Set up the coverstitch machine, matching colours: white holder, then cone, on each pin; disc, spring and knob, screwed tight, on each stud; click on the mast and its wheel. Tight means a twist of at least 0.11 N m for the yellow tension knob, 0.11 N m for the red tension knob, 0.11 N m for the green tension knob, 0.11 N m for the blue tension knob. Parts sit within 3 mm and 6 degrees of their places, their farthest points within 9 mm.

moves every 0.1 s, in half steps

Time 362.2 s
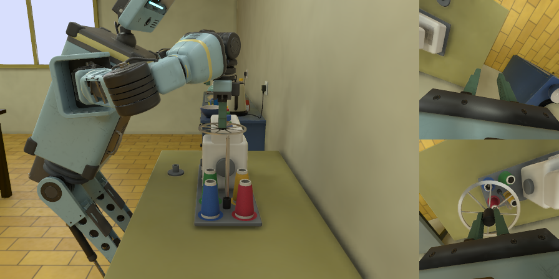C516 R509556490500600501507499600023e460521433 L498547665500600500478500598037e439522707

R526502569502494499500
R517526547
R509534520500498500500
R504524505
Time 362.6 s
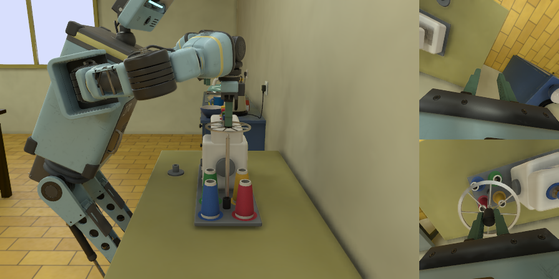C516 R513559501500600501504499600023e467518439 L498547665500600500478500598037e439521707

R498514501
hold
hold
hold
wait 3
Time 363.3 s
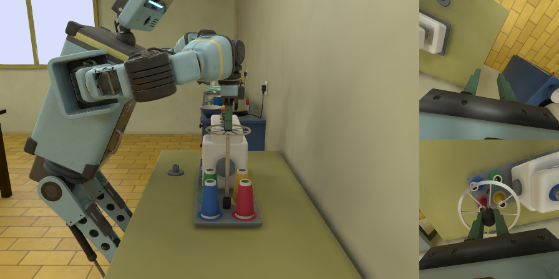C516 R513560501500600501504499600023e467518439 L498547665500600500478500598037e439521707

R500506500
R500514500
R500518500
R500516500
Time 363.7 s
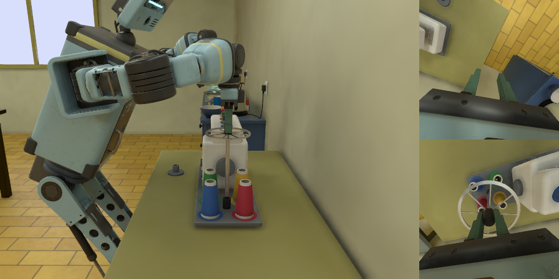C516 R513563501500600501504499600023e467520439 L498547665500600500478500598037e439521707

R500518500
R500522500
R500514500
R500504500
hold
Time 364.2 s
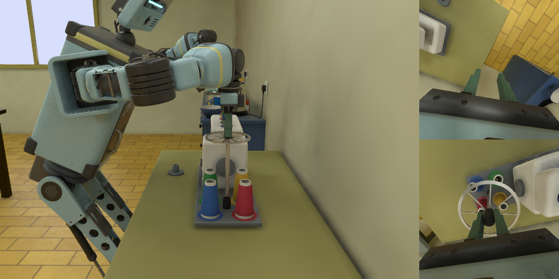C516 R513566501500600501504499600023e467521438 L498547665500600500478500598037e439521707

hold
R500510500
R500516500
R500522500
R499528498
R499534498
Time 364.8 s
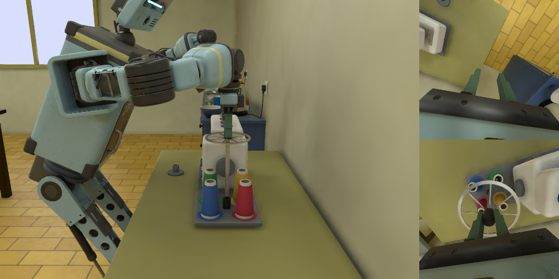C516 R513567501501600501504499600023e467521438 L498547666500600500478500598037e439521707

R499538498
R499544498
R499550498
hold
hold
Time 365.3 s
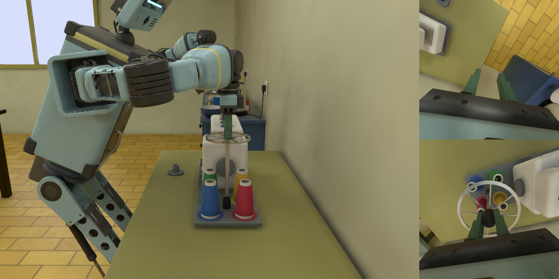C516 R513567501502600501504499600023e467522438 L497547666500600500478500598037e439521707

hold
R499534498
R499520498
R499508498e500494500
R499498498
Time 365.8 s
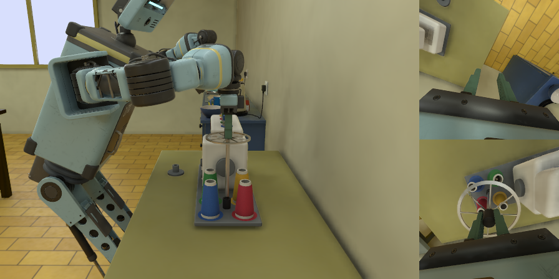C516 R513567501501600501504499600023e467521438 L498548665500600500478500598037e439522707

R499496498
R500496500
hold
hold
R500496500501500502514
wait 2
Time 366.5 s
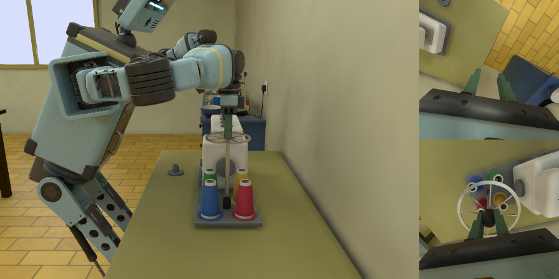C516 R513567501500600501504499600023e467521438 L498547665500600500478500598037e440522707

hold
hold
hold
R499498498
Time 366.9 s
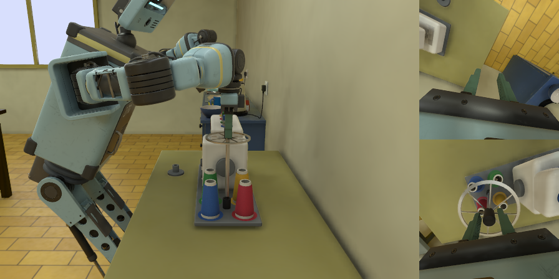C516 R513567501500600501504499600037e467521438 L498547665500600500478500598037e440522707

R500484500
R500464500500500500540
R496444495500502500540
R492432484500504500529
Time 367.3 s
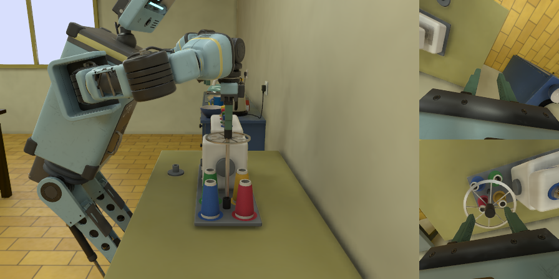C516 R513557500500600501504499600073e467518438 L498547665500600500478500598037e440522707

R482440456500506500500
R469458428498508501500
R461476412498508501500e432502455
R458488409500508500500e423508454
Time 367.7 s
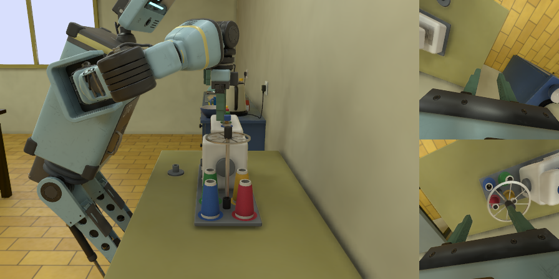C516 R506549484500600500510499599080e456516431 L498547665500600500478500598037e439522707

R460494410500508500500e422518456
R462498414498508501500e427522463
R469500426499508503500e439516473
R474500441
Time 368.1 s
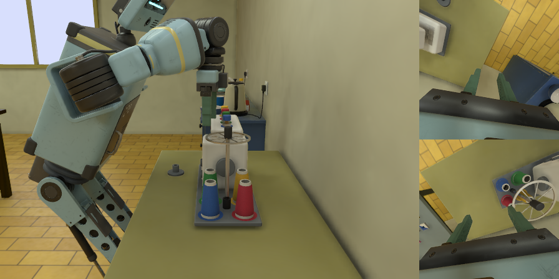C516 R499548468500600501515499599080e441520423 L498547665500600500478500598037e439522707

R483500459500504500500
R489502476
R494502489
R499502496498500501500
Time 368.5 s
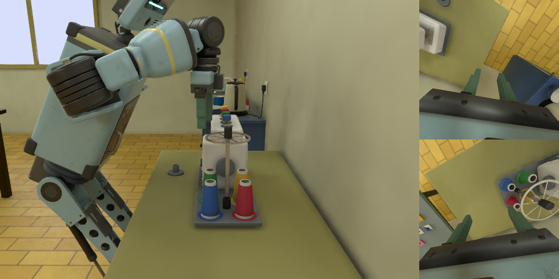C516 R496548462500600501517499599080e435522422 L498547665500600500478500598037e439522707

hold
hold
hold
hold
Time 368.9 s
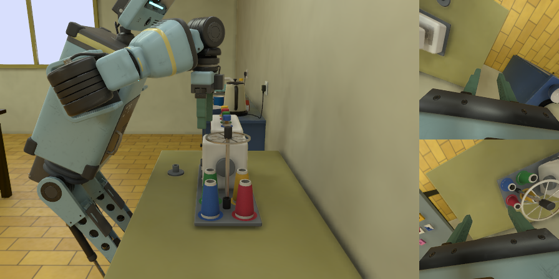C516 R496549462500600500517500599080e436522422 L498547665500600500478500598037e439522707

hold
hold
hold
hold
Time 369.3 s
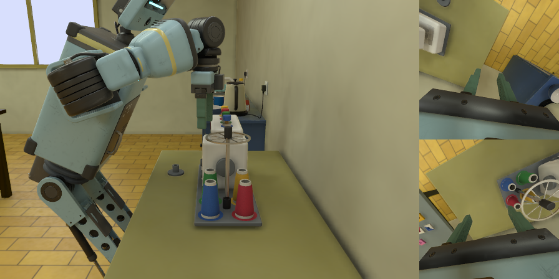C516 R496549462500600500517500599080e436522422 L498547665500600500478500598037e439522707

done
